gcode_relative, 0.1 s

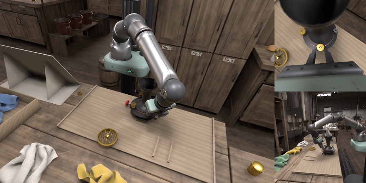R 503 375 92, -34 -30 -89, -67 74 0, 29. Camera 1011 461 610, -74 -24 -62, -36 93 6

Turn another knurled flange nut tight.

G91 G1 X-8.9 Y-6.0 Z0.4
